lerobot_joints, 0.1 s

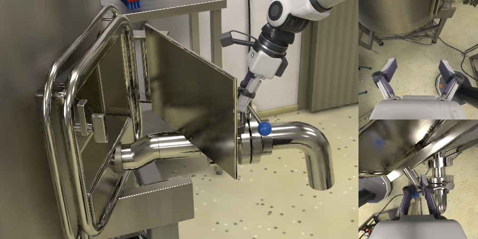R joints 135 52 74 -14 -40 -64, 600 -587 1066, 38 22 -90, 50 -87 0, 12. L joints 158 37 123 56 -14 55, 545 268 1192, 54 -55 -64, -75 -66 -5, 96. Torso joints 767. Camera 161 429 1687, 44 -74 -51, -88 -48 -5
{"right_j1.pos": 135.0, "right_j2.pos": 51.7, "right_j3.pos": 74.3, "right_j4.pos": -13.7, "right_j5.pos": -40.2, "right_j6.pos": -64.0, "right_grip.pos": 13, "left_j1.pos": 158.2, "left_j2.pos": 37.3, "left_j3.pos": 123.4, "left_j4.pos": 55.7, "left_j5.pos": -13.8, "left_j6.pos": 54.6, "left_grip.pos": 100, "t1.pos": 766.8}

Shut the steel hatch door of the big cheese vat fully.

{"right_j1.pos": 135.0, "right_j2.pos": 51.7, "right_j3.pos": 74.2, "right_j4.pos": -13.7, "right_j5.pos": -40.3, "right_j6.pos": -64.0, "right_grip.pos": 0, "left_j1.pos": 158.2, "left_j2.pos": 37.3, "left_j3.pos": 123.4, "left_j4.pos": 55.8, "left_j5.pos": -13.8, "left_j6.pos": 54.6, "left_grip.pos": 100, "t1.pos": 766.8}
